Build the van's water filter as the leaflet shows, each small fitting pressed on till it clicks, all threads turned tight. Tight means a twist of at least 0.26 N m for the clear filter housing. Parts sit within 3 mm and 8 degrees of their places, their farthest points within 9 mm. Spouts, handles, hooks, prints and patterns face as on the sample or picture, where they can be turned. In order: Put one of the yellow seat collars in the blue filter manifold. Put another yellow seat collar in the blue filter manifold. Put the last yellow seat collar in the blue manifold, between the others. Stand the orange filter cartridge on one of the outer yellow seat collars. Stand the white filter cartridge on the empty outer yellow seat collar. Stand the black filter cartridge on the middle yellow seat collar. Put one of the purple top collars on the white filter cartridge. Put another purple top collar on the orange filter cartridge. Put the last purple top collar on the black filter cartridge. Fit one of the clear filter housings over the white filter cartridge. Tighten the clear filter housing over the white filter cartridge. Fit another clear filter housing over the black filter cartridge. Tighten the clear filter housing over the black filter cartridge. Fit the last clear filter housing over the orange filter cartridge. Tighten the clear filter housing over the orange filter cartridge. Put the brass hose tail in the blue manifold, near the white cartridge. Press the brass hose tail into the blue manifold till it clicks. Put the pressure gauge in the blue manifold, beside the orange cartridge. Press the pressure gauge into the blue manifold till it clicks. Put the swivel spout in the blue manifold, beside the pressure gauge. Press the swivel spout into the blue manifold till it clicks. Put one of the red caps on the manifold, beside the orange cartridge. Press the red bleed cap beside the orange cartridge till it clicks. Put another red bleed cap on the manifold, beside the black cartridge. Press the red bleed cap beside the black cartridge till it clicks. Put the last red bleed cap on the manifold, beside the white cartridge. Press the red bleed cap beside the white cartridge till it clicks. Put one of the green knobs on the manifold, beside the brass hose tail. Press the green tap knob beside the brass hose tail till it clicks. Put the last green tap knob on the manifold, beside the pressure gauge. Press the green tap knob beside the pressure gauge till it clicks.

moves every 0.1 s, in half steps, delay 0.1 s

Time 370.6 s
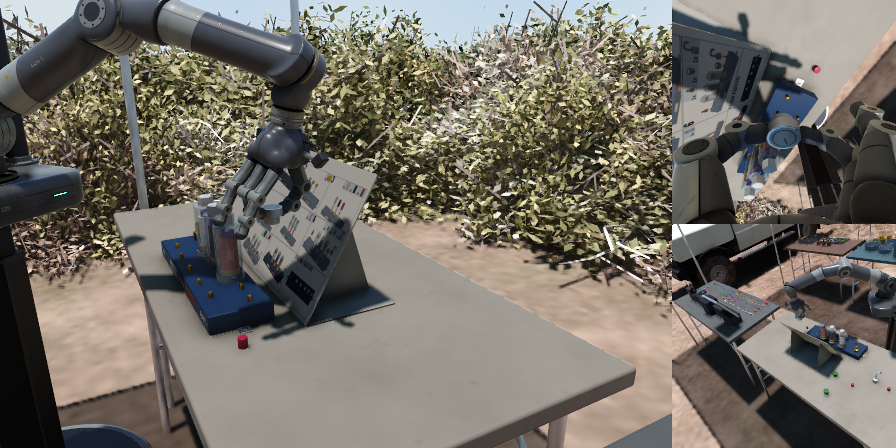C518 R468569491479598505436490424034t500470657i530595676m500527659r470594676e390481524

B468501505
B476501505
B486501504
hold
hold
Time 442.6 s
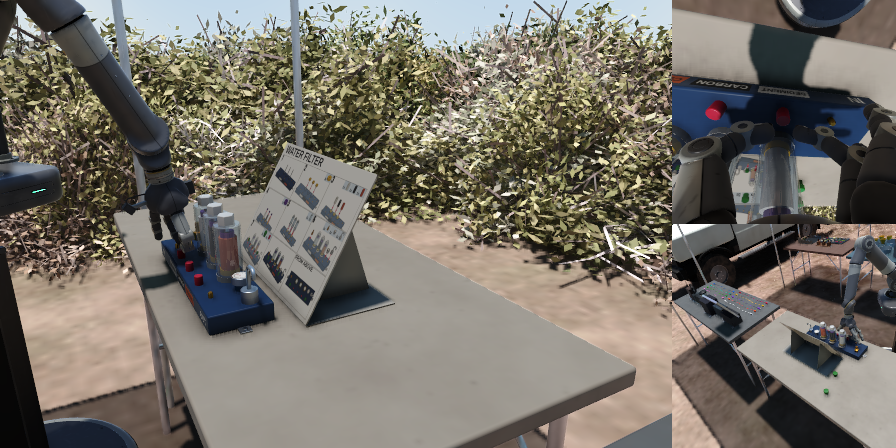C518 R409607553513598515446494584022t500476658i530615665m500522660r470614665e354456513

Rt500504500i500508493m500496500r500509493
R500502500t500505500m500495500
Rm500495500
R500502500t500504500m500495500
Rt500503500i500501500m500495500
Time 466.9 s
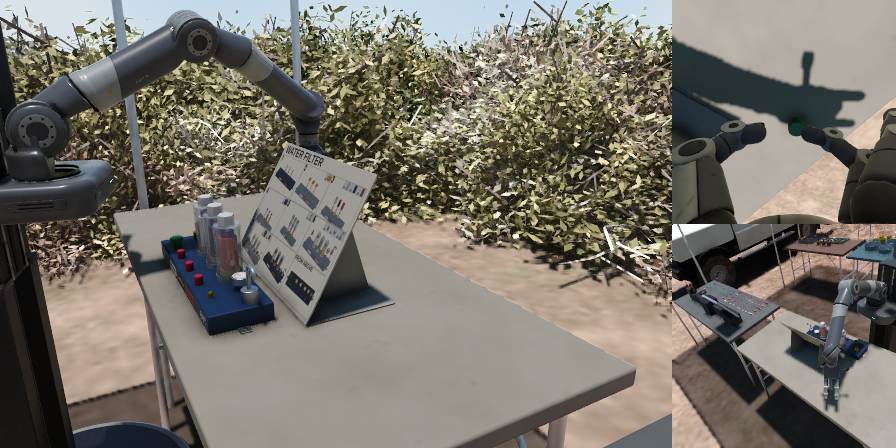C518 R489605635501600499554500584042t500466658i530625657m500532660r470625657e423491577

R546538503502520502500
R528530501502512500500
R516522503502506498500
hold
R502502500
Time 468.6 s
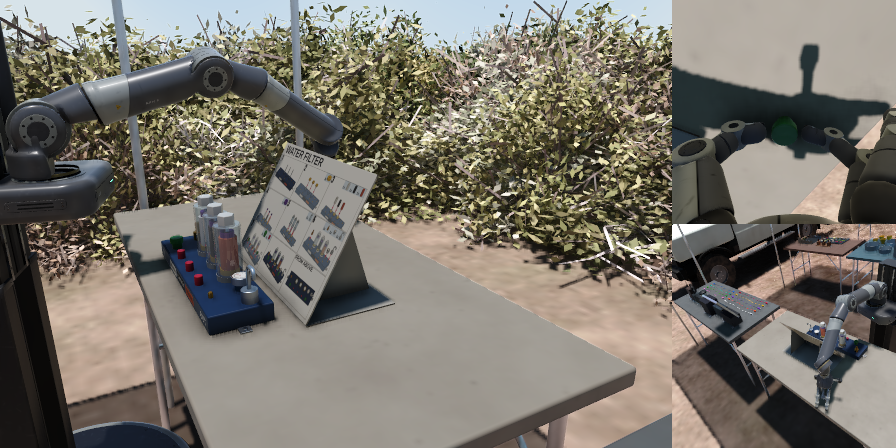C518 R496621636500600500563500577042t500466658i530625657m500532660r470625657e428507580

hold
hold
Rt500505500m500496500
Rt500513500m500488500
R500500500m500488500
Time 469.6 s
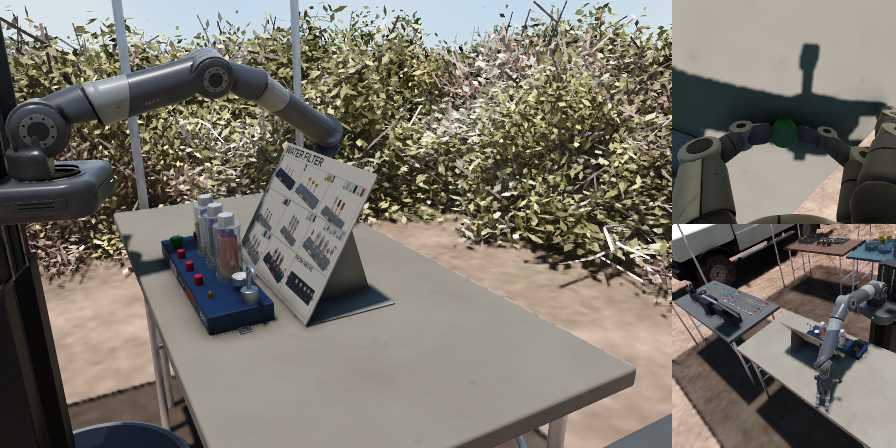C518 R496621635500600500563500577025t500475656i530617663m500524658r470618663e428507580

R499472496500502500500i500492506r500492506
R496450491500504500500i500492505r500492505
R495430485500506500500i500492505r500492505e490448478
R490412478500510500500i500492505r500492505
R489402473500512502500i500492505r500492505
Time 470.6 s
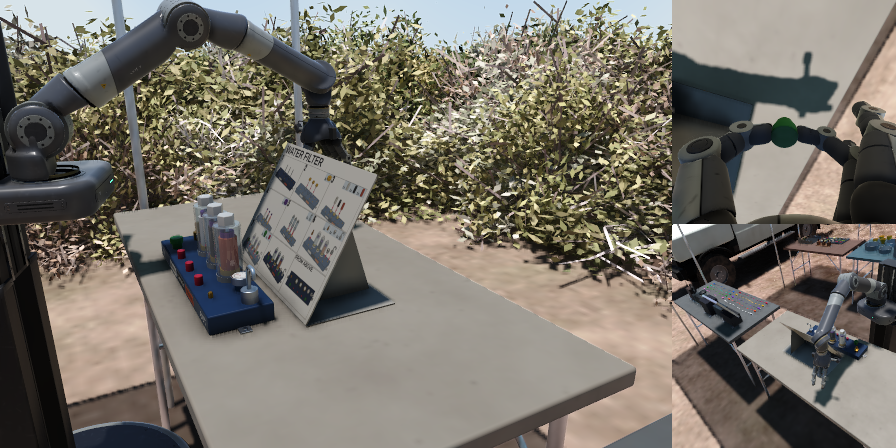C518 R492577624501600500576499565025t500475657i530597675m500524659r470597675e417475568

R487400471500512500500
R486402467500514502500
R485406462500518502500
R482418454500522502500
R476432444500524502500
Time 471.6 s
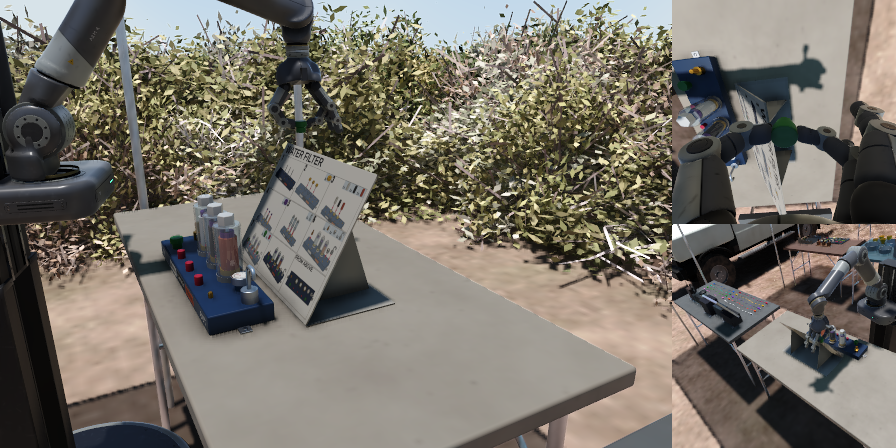C518 R479541594501600500597499524025t500475657i530595676m500524659r470595676e392449552

R465492418500536502500
R465496418500538502500
R467496418498536500500
R467500418498536500500
R467504418500536502500
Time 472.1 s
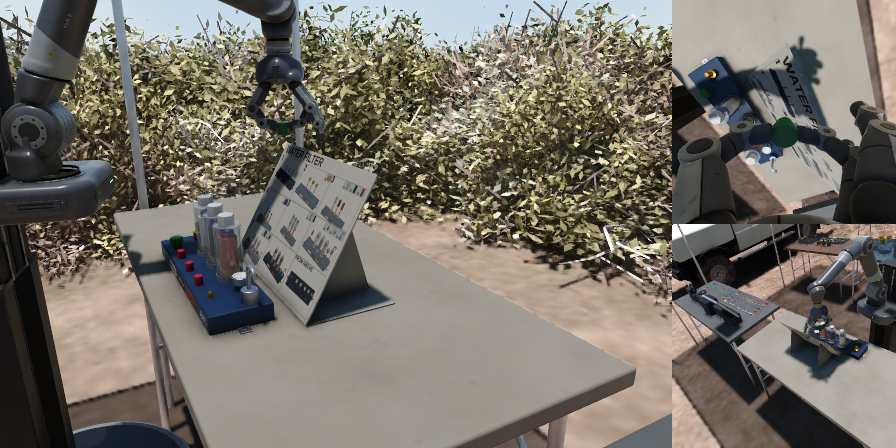C518 R469540571501600500599499489025t500475657i530595676m500524659r470595676e378442545

R467512418500536502500
R468520421500534500500
R466530422500534500500
R468536425500534502500
R470542425498534502500
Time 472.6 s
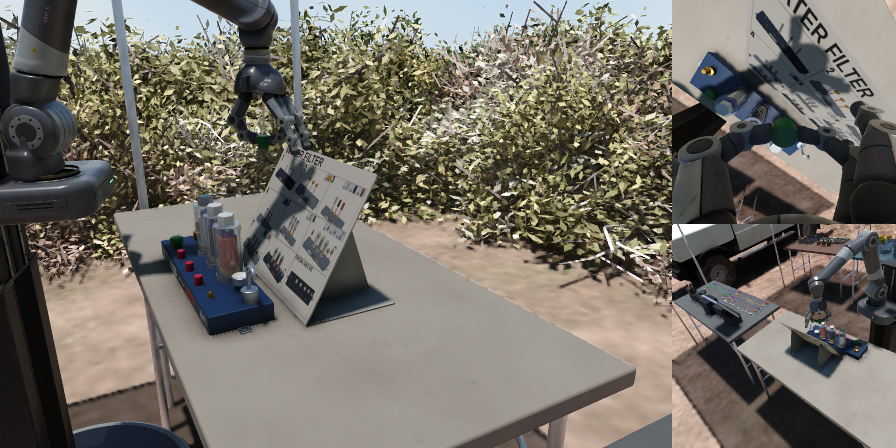C518 R460547549500600501590500456025t500475657i530595676m500524659r470595676e369439541

R470544425498534502500
R468542425500532500500
R468542425500532500500
R468544425500534500500
R470544425498534500500
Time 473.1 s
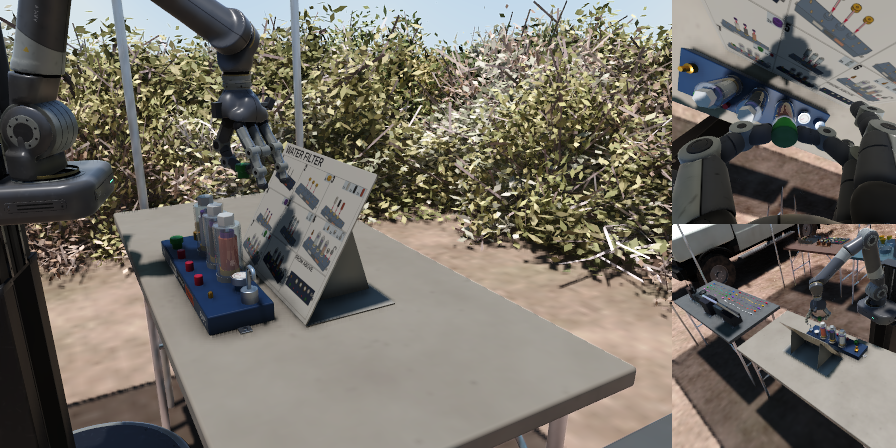C518 R451559528500600501571500429025t500475657i530595676m500524659r470595676e368438537

R470542425498532500500
R468544425500532500500
R469546427500532500500
R471550429498532500500
R474560436498528500500
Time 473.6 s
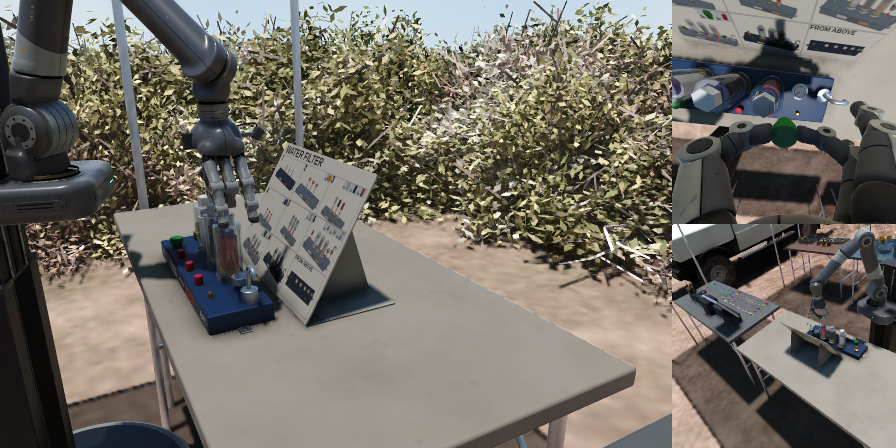C518 R443572507500600500546500411025t500475657i530595676m500524659r470595676e372440533

R476570444500524500500e543516469
R482582456500520500500
R488590467498514500500
R491588482498508500500
R495576493498504498500
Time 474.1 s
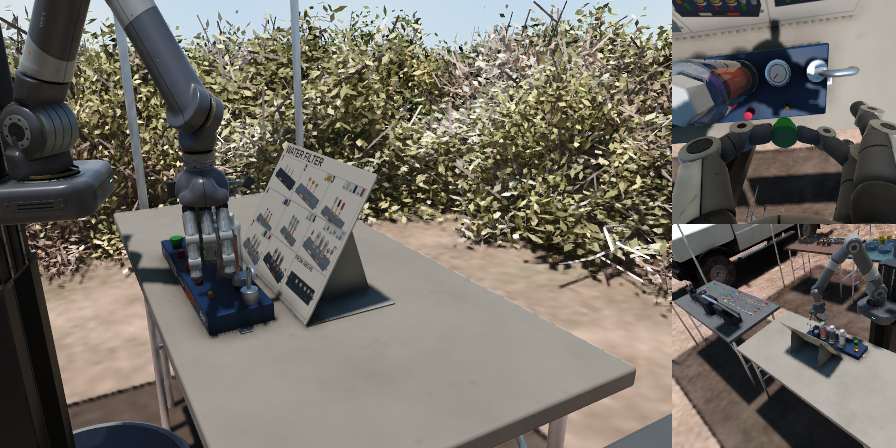C518 R438595496499600501530501405025t500475657i530595676m500524659r470595676e387447525

R498554498
R500534500
R500516502
hold
hold
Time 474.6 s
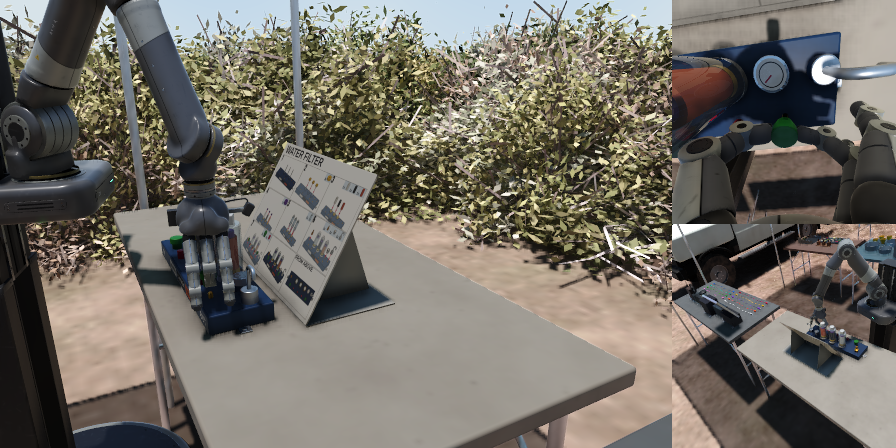C518 R438604496500600500530500404025t500475657i530595676m500524659r470595676e393450522

hold
hold
R500510498
R500520498
R502522498
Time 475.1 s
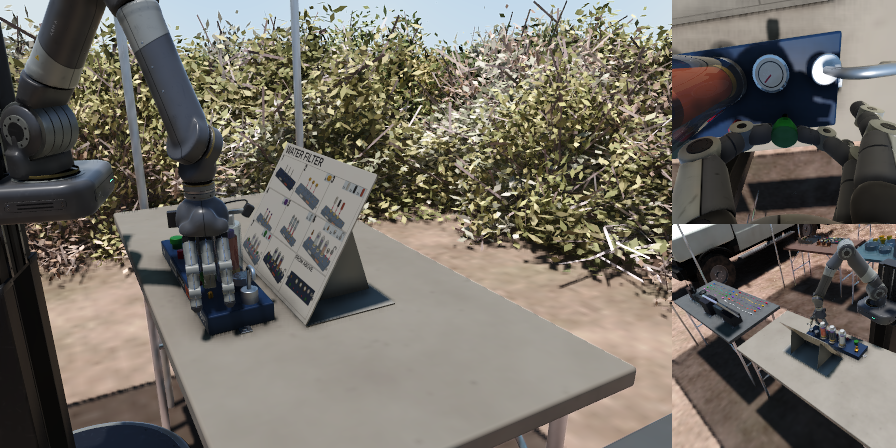C518 R438606496500600500530500405025t500475657i530595676m500524659r470595676e395452521

R500518500
R500516500
R500514500
R500510500
hold
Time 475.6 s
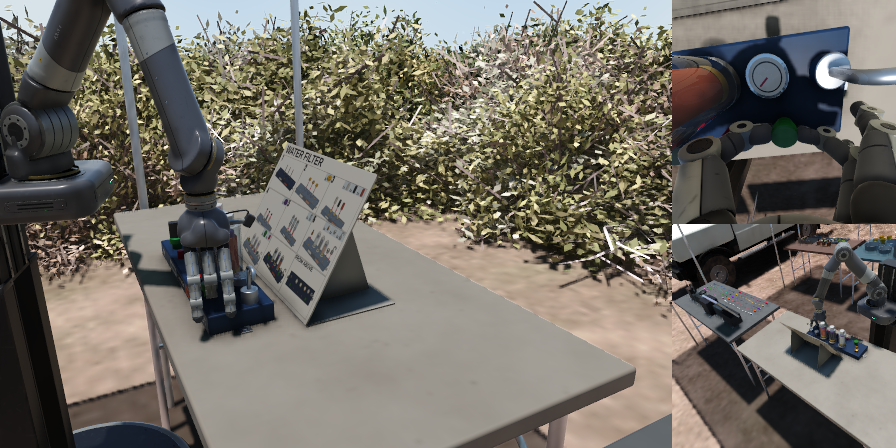C518 R438610496500600500530500404025t500475657i530595676m500524659r470595676e398454520

hold
hold
Rt500509496m500485494
R500502500t500500499m500499500
Rt500498500m500501500
R500500500t500497500m500502499
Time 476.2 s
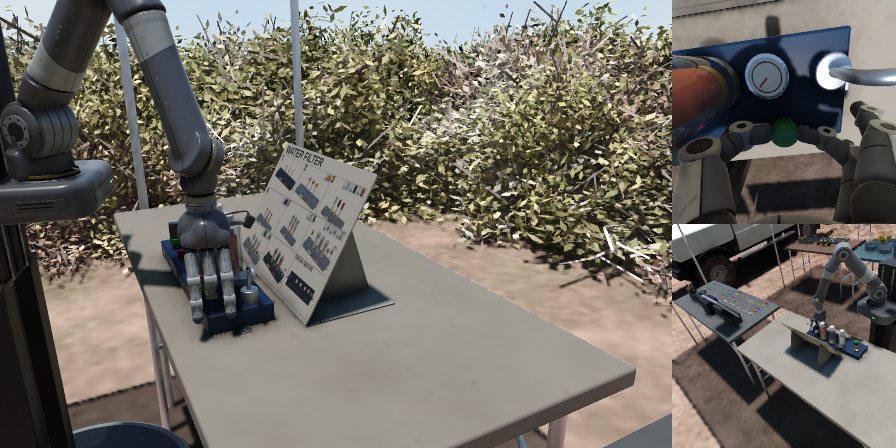C518 R438610496501600500530500404028t500474657i530595676m500525660r470595676e398454520

R500494500t500497500m500502499
R500486500t500497500
R500474500m500501500
R498468500i500510495r500510495
R498480500i500519489m500501501r500519489
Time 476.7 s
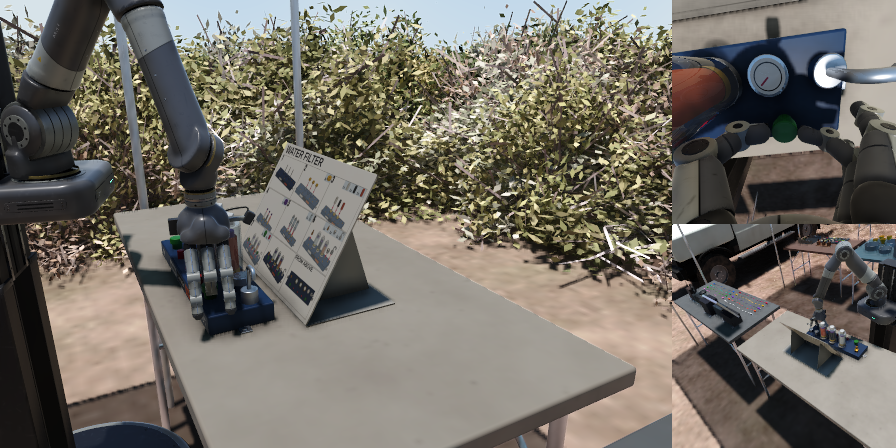C518 R438606496501600500530500405033t500471657i530595676m500527659r470595676e394451522

R500494500t500499501i500520488r500520488
Ri500518488m500501501r500518488
Rt500499501i500511492m500501500r500511492
Rt500505500i500508493m500496500r500508493
R500502500m500495500
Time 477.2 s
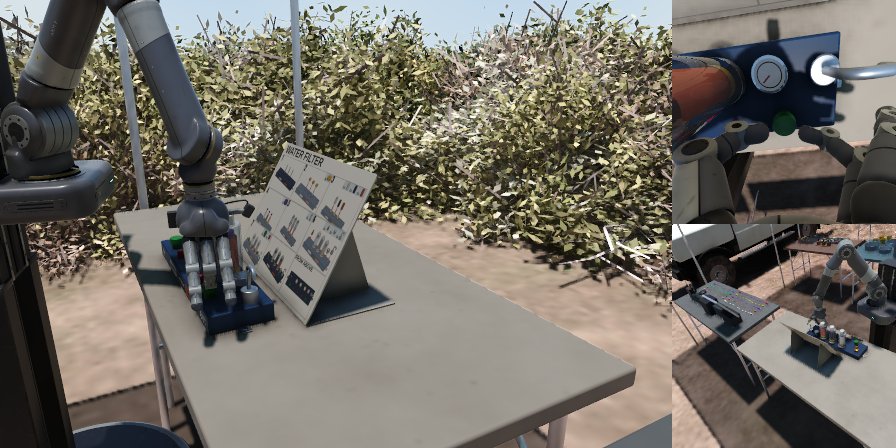C518 R438605496501600500530500404036t500469658i530621660m500528660r470621660e394451522

Rt500505500m500495500
R500502500t500503500m500495500
Rt500502500m500495500
R500502500t500503500m500496500
R500504500t500503500m500497500
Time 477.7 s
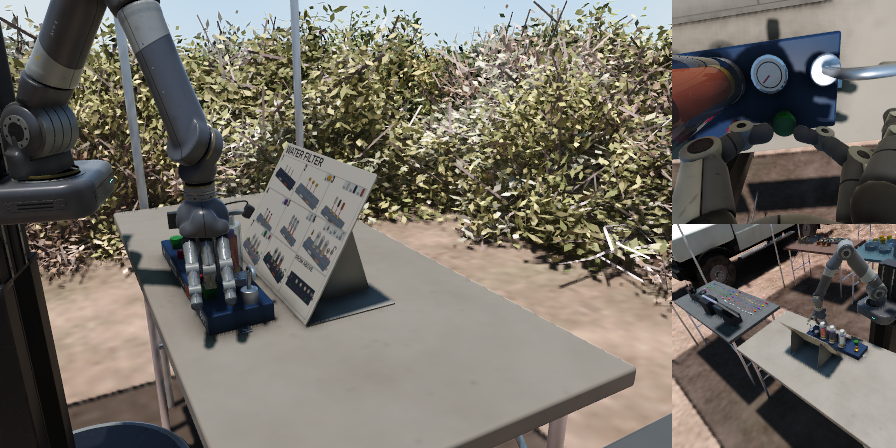C518 R438605496501600500530500404022t500475658i530624657m500520660r470625657e394451522

R500508500t500504500
R500512500t500501499i500499501m500497499r500499501
R500514500t500504498i500496504m500492497r500496504
R500522498t500506497i500493506m500487495r500493506
R498526498t500508497i500492506m500486494r500493506
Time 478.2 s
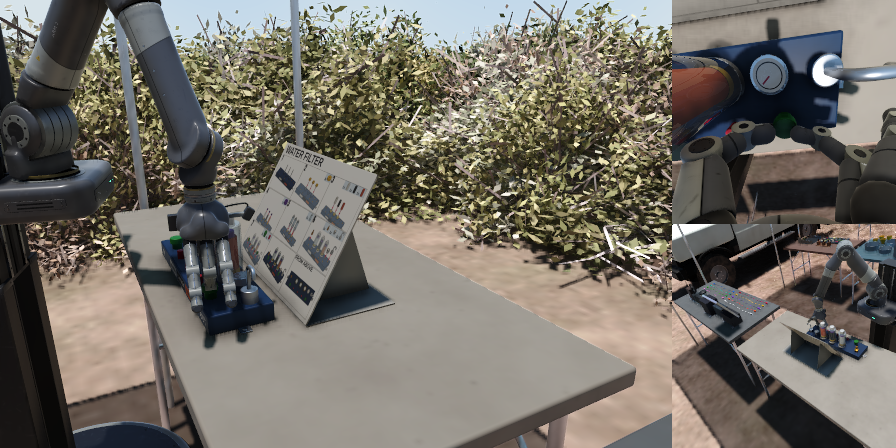C518 R438607496501600500530500404014t500478656i530623659m500515657r470623659e396452521

R501528496i500492506m500491497r500492506
R502526492t500505501i500492506m500499501r500492506
R501522494t500501504i500492505m500505505r500492506
Rt500500505i500492505m500507506r500492505
R502520492t500498506i500492505m500509507r500492505
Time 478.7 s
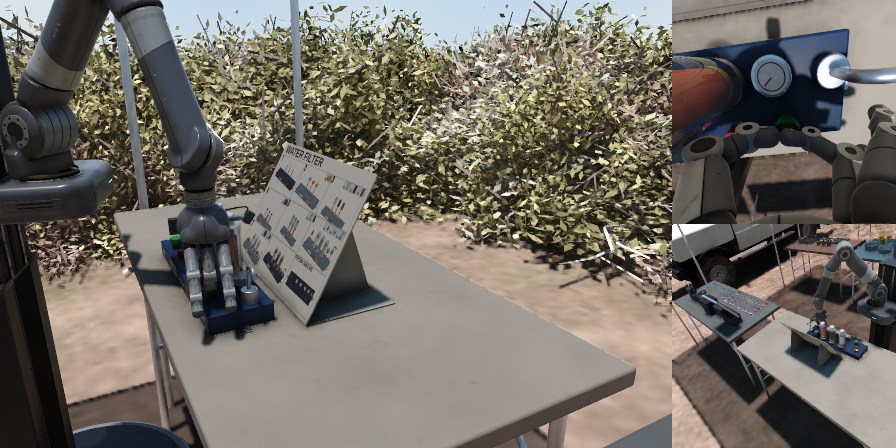C518 R438608496501600500530500404000t500484651i530609668m500505651r470611668e397453521

R502510492i500493504m500510507r500493504
R502500492t500497506i500496502
R501496494i500502499m500509506r500501499
R499494496t500498504i500507496r500506496
R498496498i500510494m500505503r500509494
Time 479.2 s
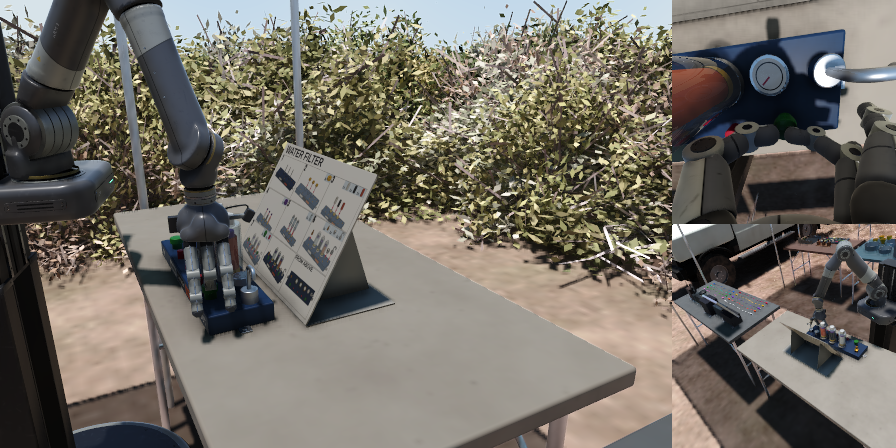C518 R438607496501600500530500404008t500482655i530604671m500513657r470604672e395452521

Ri500509494r500509494
R500500500t500499501i500508495r500508495
Ri500506496m500502501r500507495
R500498500i500505497
R500490500t500496501i500504497m500505501r500504497
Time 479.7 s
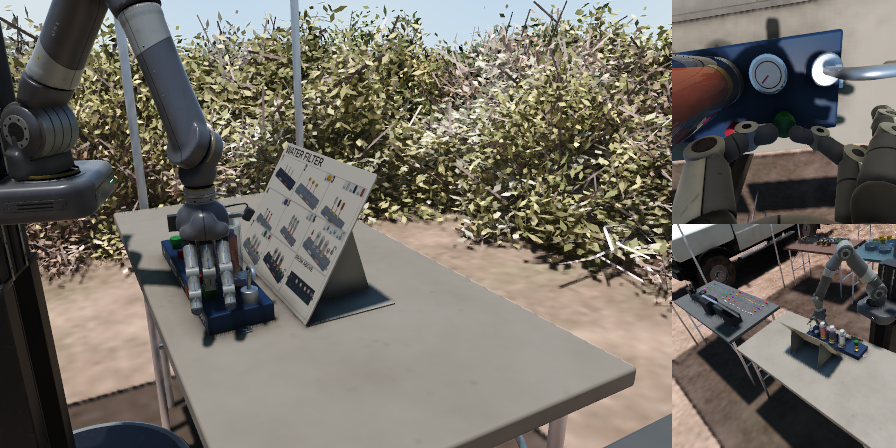C518 R438606495500600500530500404012t500481657i530617663m500516659r470617663e395452521

R500478500t500489501i500505496m500511501r500505496
R500458500t500485502i500505495m500515501r500506495
R500440500t500487502m500512500
R500424500i500503497
R500414500t500496500i500503497
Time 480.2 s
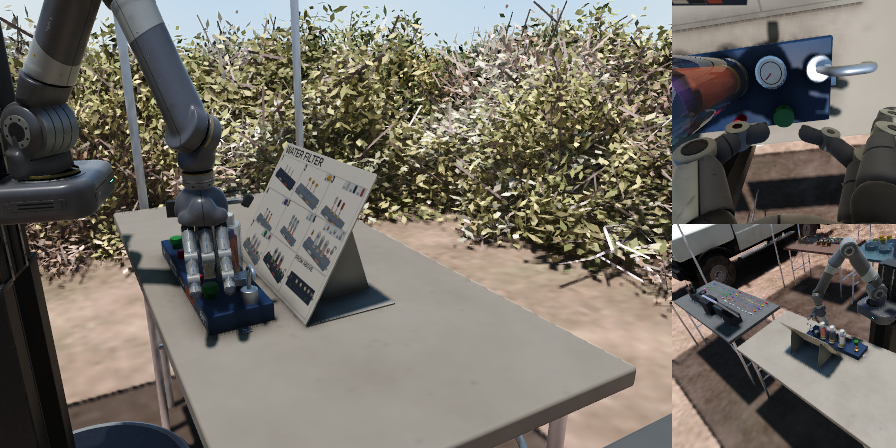C518 R438595495501600500530500404041t500467659i530620661m500531660r470623658e385445526

R498414500t500499499i500503497r500501499
R493424497i500503497
R489442494i500503497
R485462491i500503497
R483482491
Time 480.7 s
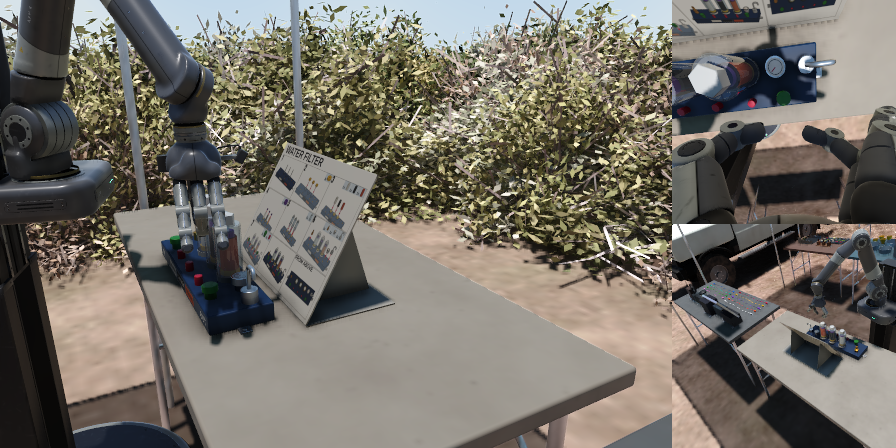C518 R436575495501600500530499404045t500465658i530619662m500533660r470625657e370439530

R485498493i500503497
R493502497i500503497
hold
R500500500i500505496
Ri500506495
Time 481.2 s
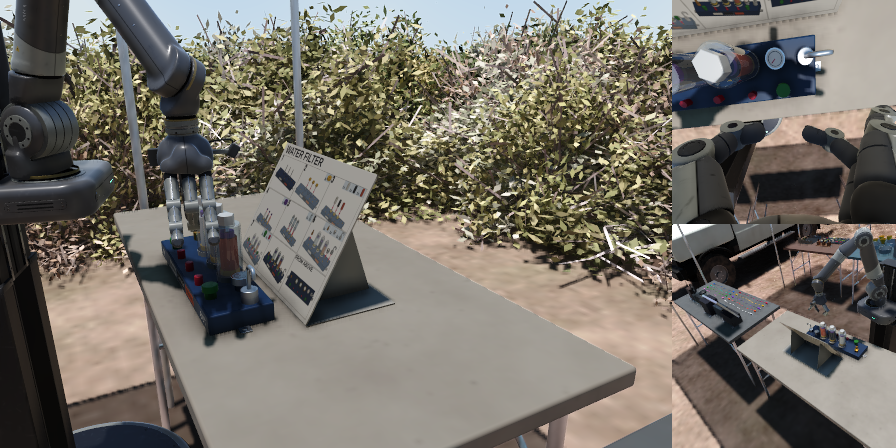C518 R434574493501600500530500404045t500465658i530615665m500533660r470625657e369439530

hold
Ri500505496
Ri500505496
Ri500505496
Ri500503497
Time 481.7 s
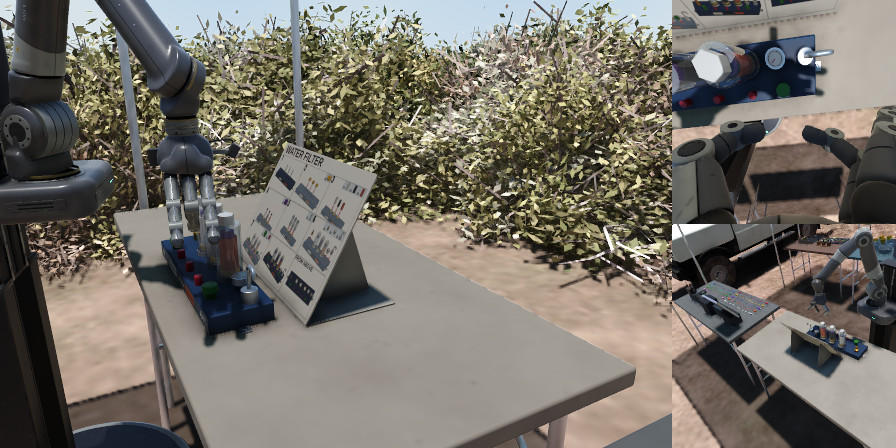C518 R434574493500600500530500404045t500465658i530622659m500533660r470625657e369439530

hold
hold
hold
hold
hold
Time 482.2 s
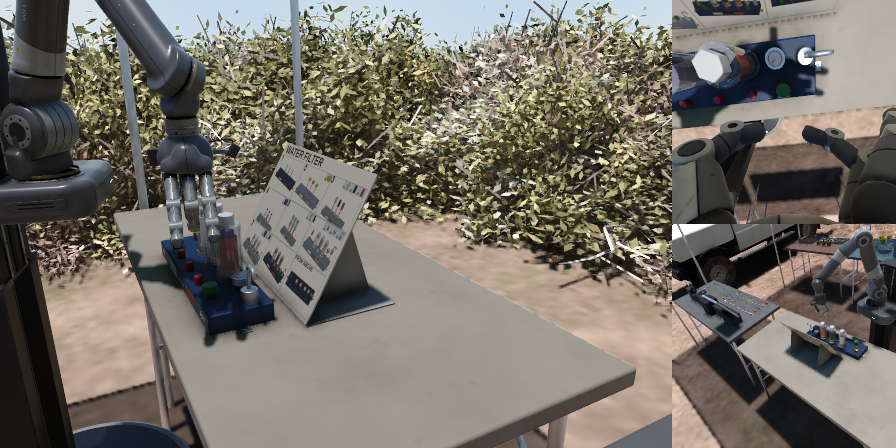C518 R434574493501600500530500404045t500465658i530624657m500533660r470625657e369439530

hold
hold
hold
hold
hold
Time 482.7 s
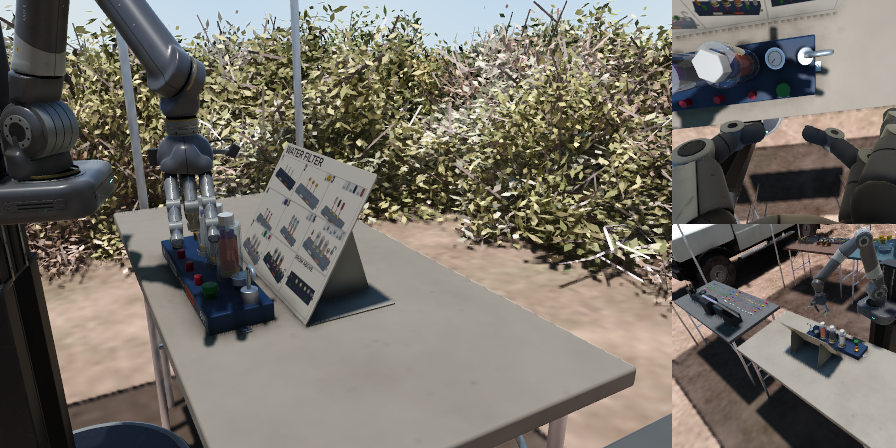C518 R434574493501600500530500404045t500465658i530624657m500533660r470625657e369439530

done
